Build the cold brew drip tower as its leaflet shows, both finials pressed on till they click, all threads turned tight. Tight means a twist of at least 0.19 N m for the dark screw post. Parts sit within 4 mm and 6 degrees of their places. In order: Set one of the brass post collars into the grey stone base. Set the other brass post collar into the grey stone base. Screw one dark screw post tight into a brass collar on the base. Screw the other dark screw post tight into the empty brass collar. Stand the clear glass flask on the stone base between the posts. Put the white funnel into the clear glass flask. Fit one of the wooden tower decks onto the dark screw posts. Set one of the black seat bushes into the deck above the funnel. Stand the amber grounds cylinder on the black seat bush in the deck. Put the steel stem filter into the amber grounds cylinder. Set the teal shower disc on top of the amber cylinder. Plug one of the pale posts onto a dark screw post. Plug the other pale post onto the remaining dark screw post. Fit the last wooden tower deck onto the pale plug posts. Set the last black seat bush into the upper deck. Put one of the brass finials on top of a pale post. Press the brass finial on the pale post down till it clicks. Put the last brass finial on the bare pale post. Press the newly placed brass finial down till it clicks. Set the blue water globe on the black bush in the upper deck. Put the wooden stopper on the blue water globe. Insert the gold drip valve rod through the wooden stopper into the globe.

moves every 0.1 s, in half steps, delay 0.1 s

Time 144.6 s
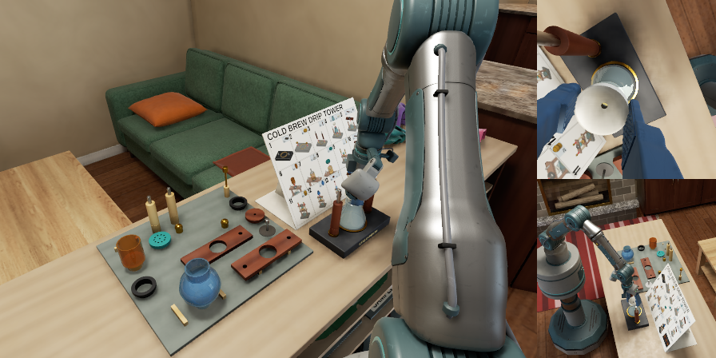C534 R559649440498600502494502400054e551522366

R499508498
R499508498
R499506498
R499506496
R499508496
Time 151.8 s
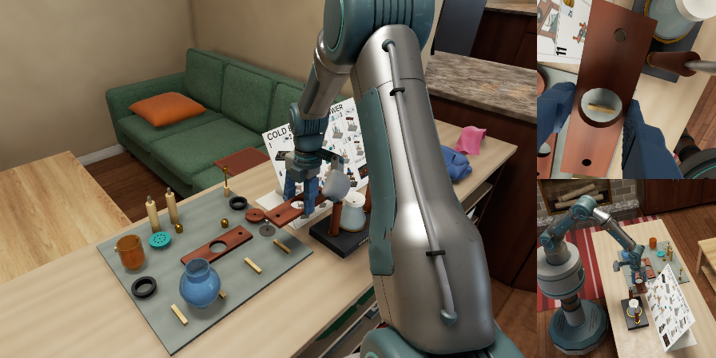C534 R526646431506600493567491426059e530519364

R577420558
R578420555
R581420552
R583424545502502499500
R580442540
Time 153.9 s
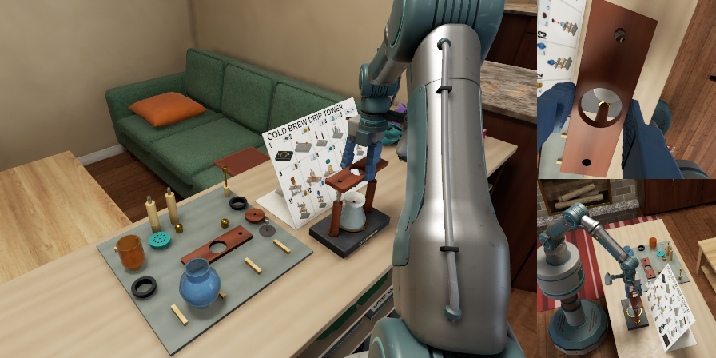C534 R564631442505600493567491426059e550519364

hold
hold
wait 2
R499500498501500497500
R497502499501502497500
R497506499
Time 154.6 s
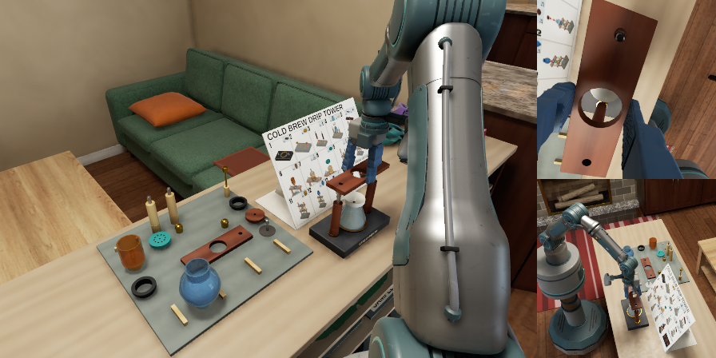C534 R565631441506600493567491426059e550518363

R499506498
R501508497
R499508496
R499510496
R499510496
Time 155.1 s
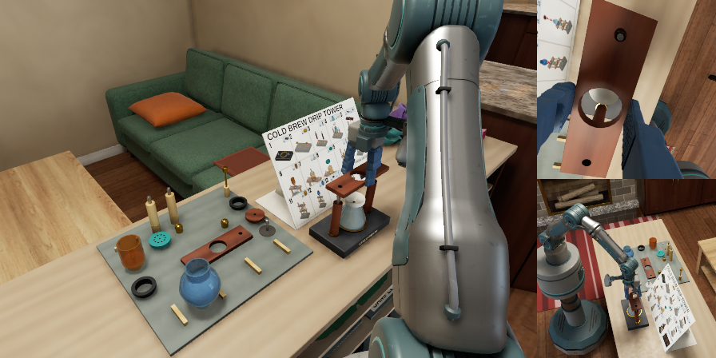C534 R564634441506600493566491425059e550519364

R499508498
R499508498
R499508498
R499508496
R499508496
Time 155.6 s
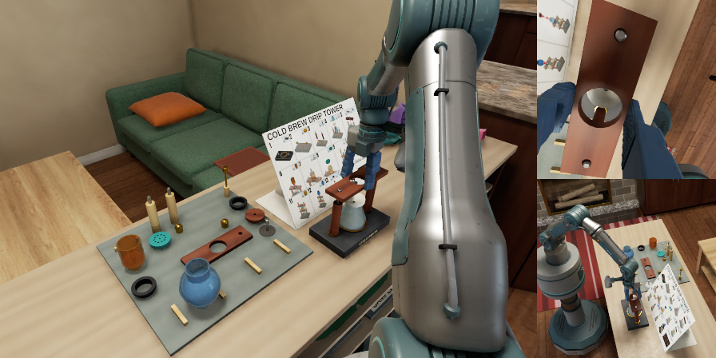C534 R564637441507600493566491426059e550521366

R499508498
R499508498
R499508498
R499508496
R499508496
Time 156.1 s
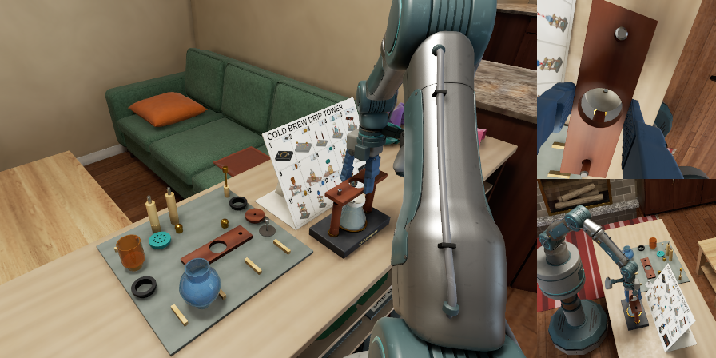C534 R564640441507600493566491426059e550522367

R499508498
R499508498
R499508498
R499508498
hold
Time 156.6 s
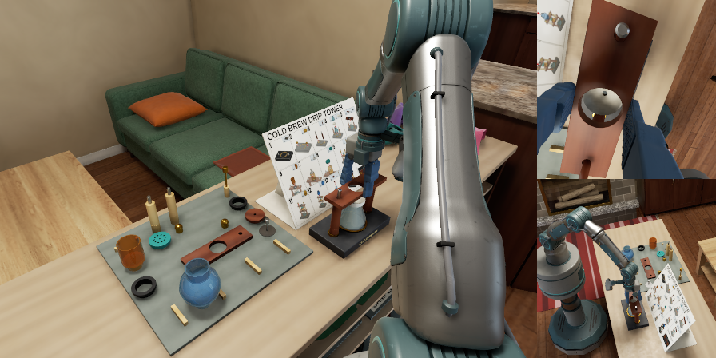C534 R564643441507600493566491425059e550523368

hold
hold
R499498496500500500511
hold
hold
hold
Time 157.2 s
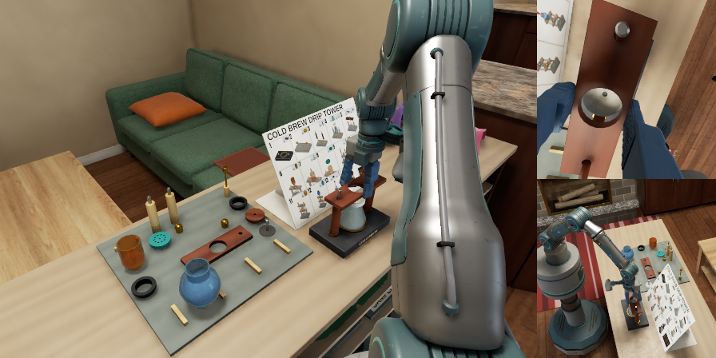C534 R564644441506600494566491426063e550523368

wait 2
R501494497
R503488495
R501468496
R496448493
R480424490500504500500
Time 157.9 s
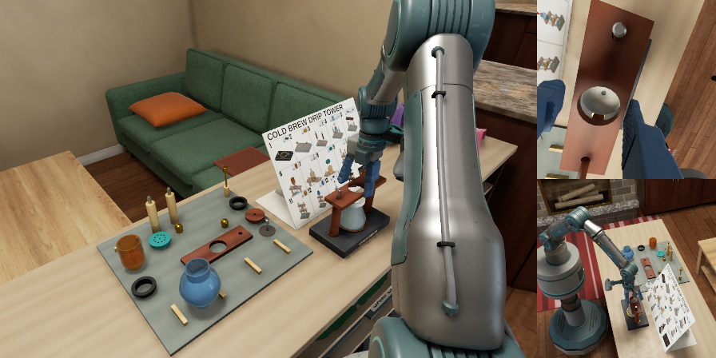C534 R565641441506600493566491426070e550522367

R459418477500508500504
R426438465500512500500
R399470452500516500500
R383500447497520499500
R380514445497522499500
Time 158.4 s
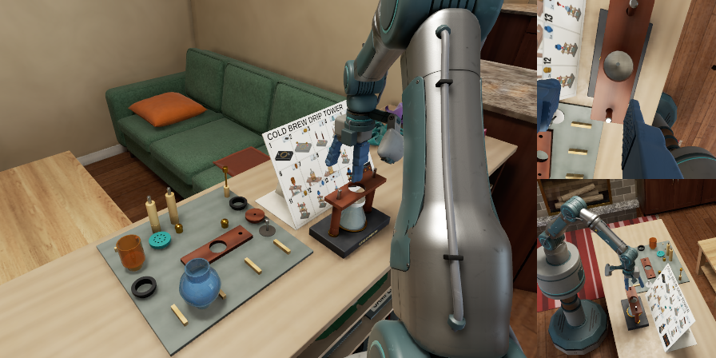C534 R551627435506600493560491420074e544512357

R380522444498522501500
R379522442499524503500
R377524442499526503500
R378524444498528501500
R378526444498528501500
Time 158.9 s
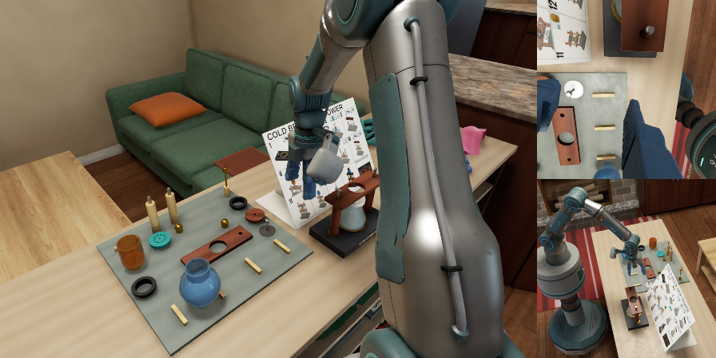C534 R520632422505599491542490410074e530509352

R378528444499530503500
R380530444499530503500
R380530444499530503500
R380532445499528503500
R380532445499528503500
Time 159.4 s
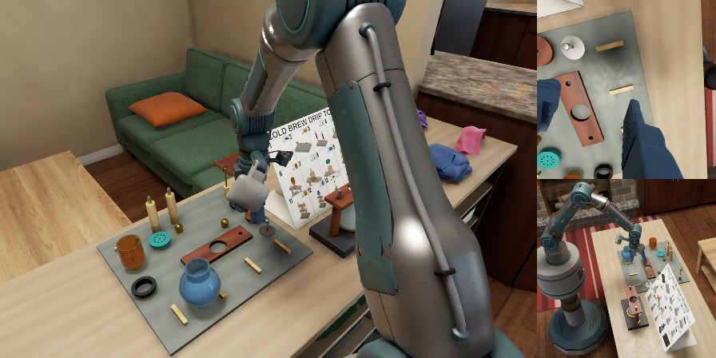C534 R489639409503599489517489402074e515511350

R381534447499528503500
R381536447499528503500
R381538447499526503500
R381538447499524503500
R381538447499524503500
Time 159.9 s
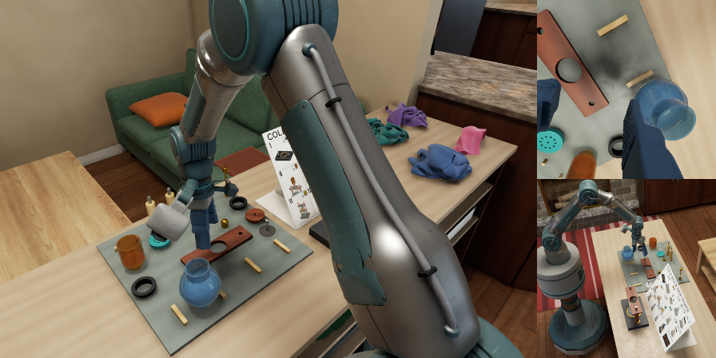C534 R458649396501599488493488401074e498517348

R383538447499522503500
R385538448499518504500
R393538452499516504500
R417546463499512503500
R445552478
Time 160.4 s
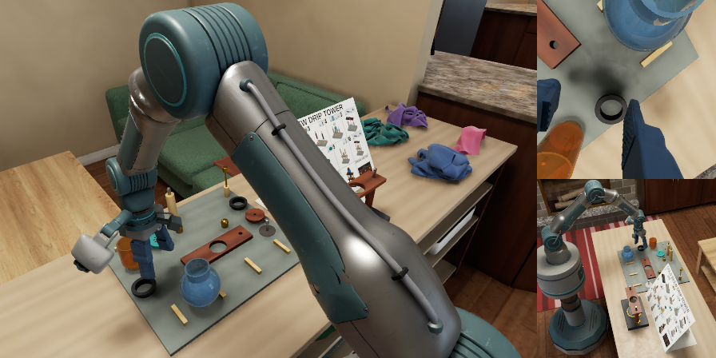C534 R429659383498599488475488404074e481527345

R474550491
R492540496
R502522499
hold
hold
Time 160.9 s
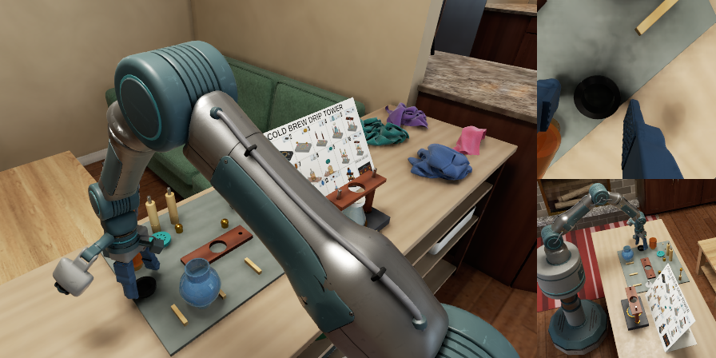C534 R421670380498599487473487405074e474536346

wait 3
R504496501
hold
R504496501
hold
hold
R504508501501502502500
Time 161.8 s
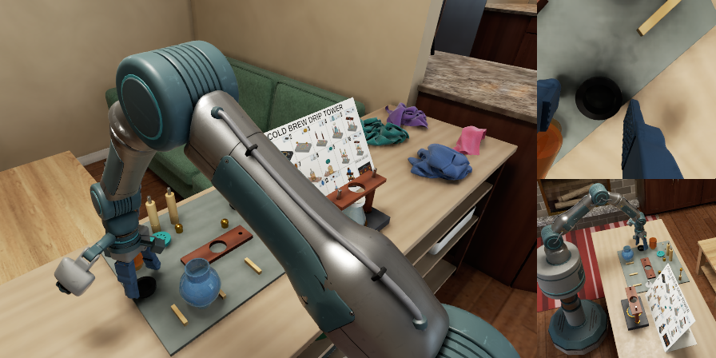C534 R421670380497599487473487405074e474536346

R504518501
R504522501
R503516501
R503508501
R503500501500500500478
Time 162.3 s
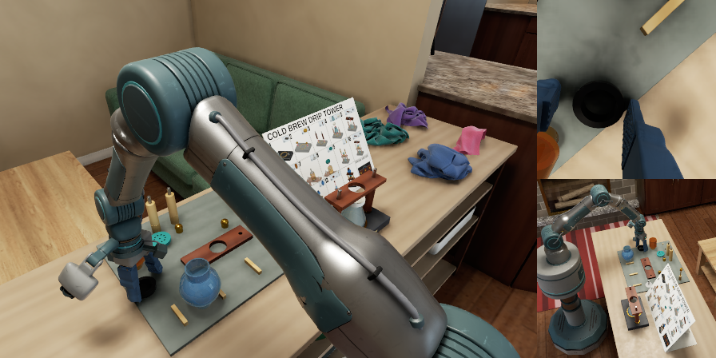C534 R422674381496599487472487405074e473539347

hold
R503496501
R503498501
hold
R504498501
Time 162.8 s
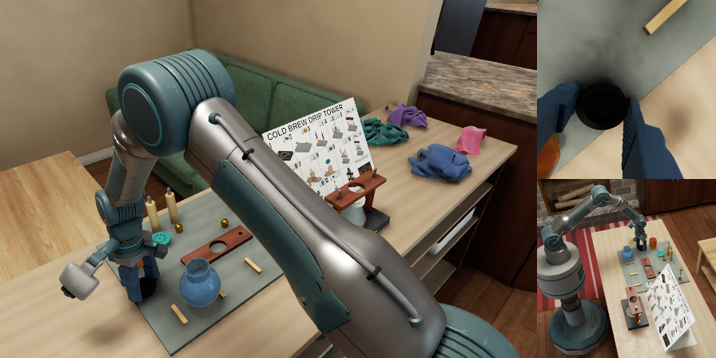C534 R422675381496599487472487405056e473539347

R504498501501500502493
R504498499501500502504
R502498499500500500500
hold
hold
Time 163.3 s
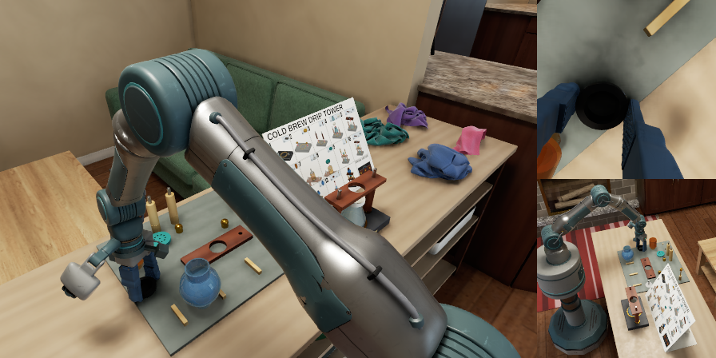C534 R422675382496599488472487405056e473539348

hold
R504476499
R511450501
R533426513500496500500
R560420525499490498500
R589430537499486498500
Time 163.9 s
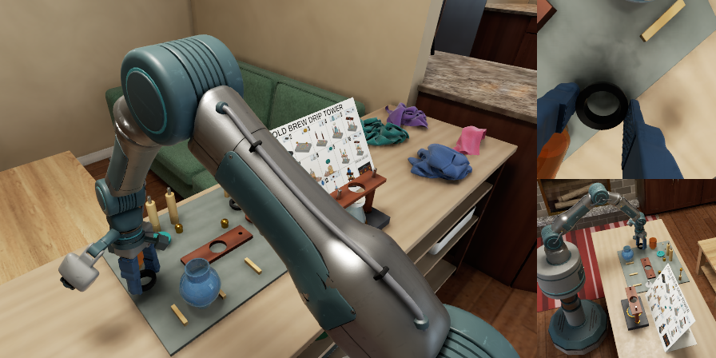C534 R424667382496599488473487405056e477533346

R609444546499484496500
R618454549498480494500
R619454551498478494500
R620454548500476494500
R621454550500474494500
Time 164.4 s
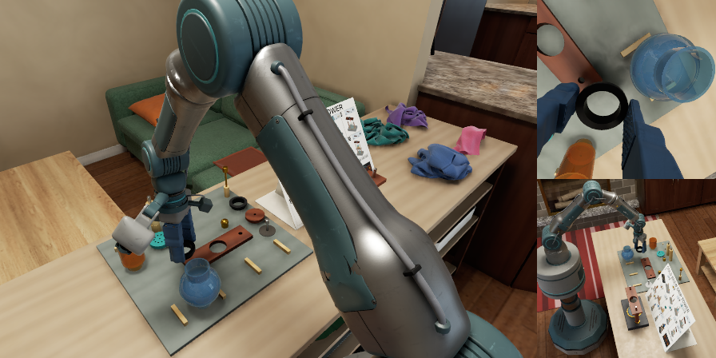C534 R450652393500599486488486402056e493521349

R621454550500472494500
R619456553500472494500
R621458550502472493500
R621460550502472493500
R621460550501470491500
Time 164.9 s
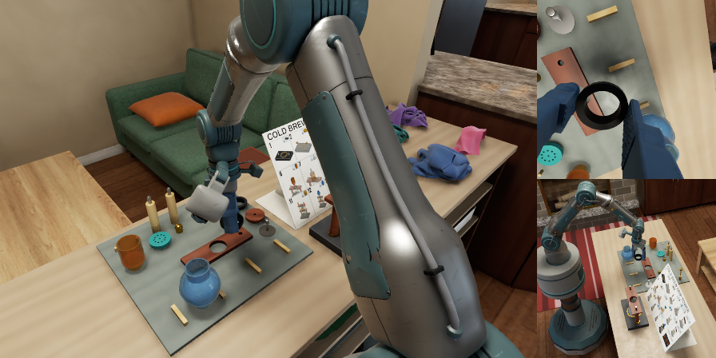C534 R480641406507599487511486402056e509513351

R619462553501470491500
R620462555502470493500
R622462554502470493500
R621464552504472492500
R621466552504472492500
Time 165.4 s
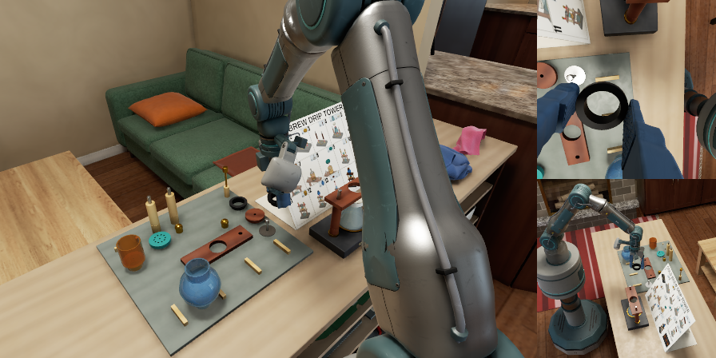C534 R511632419514599491535486408056e523510352

R620468555505474494500
R620468555503476495500
R620468555503478495500
R619472553505478494500
R612484549505482494500
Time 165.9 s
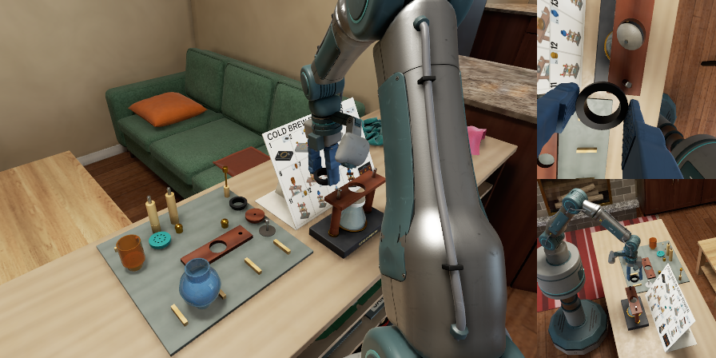C534 R542624432519598496554486417056e536509354

R599500542503484495500
R571530532
R542554520501494497500
R517556507
R506540500
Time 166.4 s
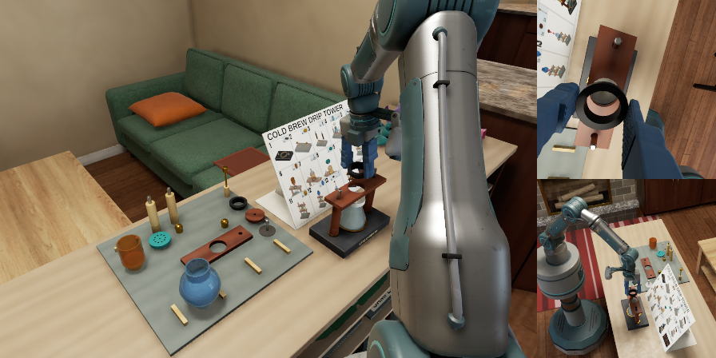C534 R564628441521598499563486424056e545515360

R501518496
R499506496
hold
hold
hold
hold
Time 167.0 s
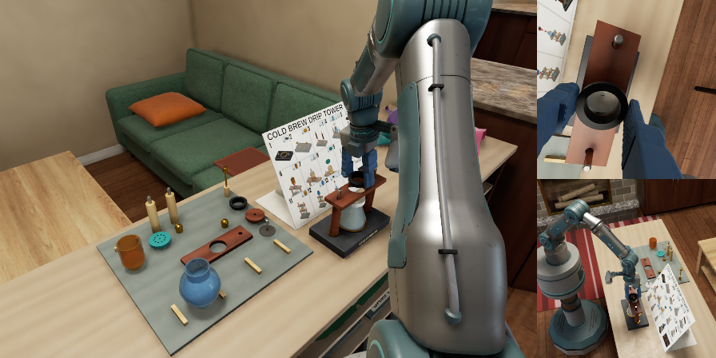C534 R565634442522598500564486424056e545517362

R496496495
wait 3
R499498498
R499500498502498499500
R499504498504498499500
R499506498
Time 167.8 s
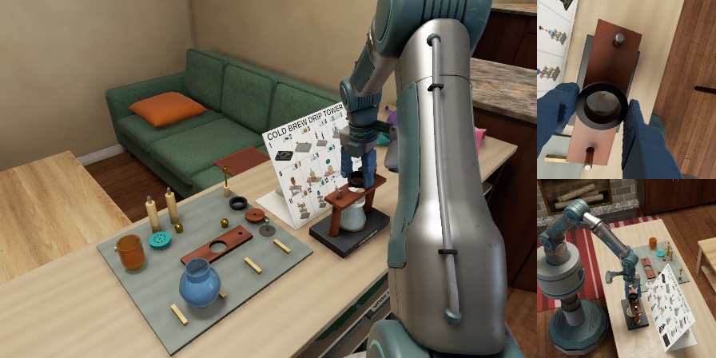C534 R564634441522598500564486424056e545517362

R499506498503500497500
R499508498
R499508498
R499506498
R499504496
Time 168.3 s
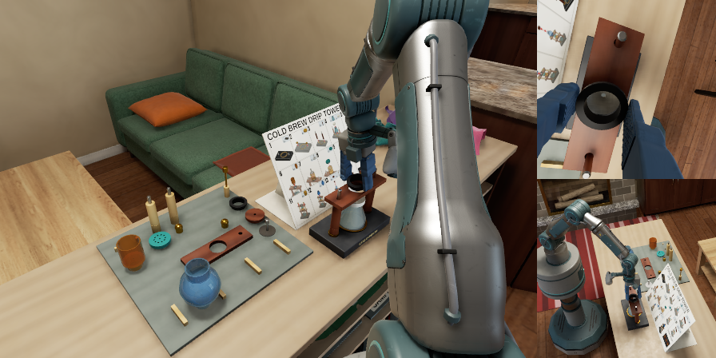C534 R564637442523597502564486424056e545517363

R496502495
R496502495
R497502497
R499504496
R499502498497500503500
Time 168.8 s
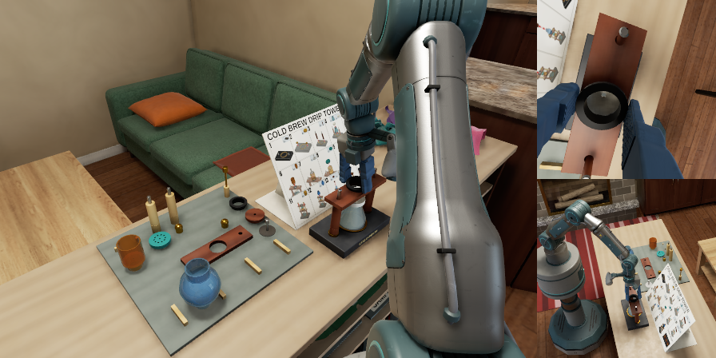C534 R564639441523597502564486424056e544518363

R499502498492500509500
R501502497489500512500
R501504497488500514500
R502502499490500514500
R501502497491500511500
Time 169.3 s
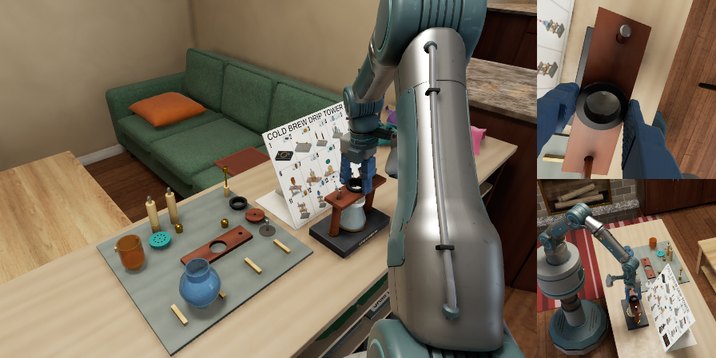C534 R564640441516599496565486425056e547521366

R501502496494500506500
R501502496497500503500
hold
R499502496
hold
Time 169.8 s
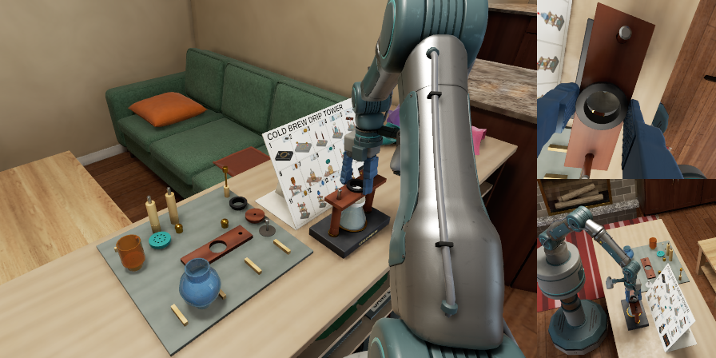C534 R564641442510599491566487426056e549523368

hold
R498500494
R498498492
hold
R498498494499500498512
hold
R501500496
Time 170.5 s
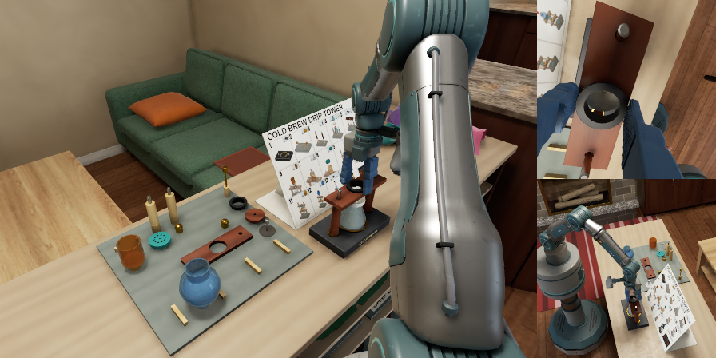C534 R564640441510599491566487426057e549523368

hold
hold
R499496496
hold
hold
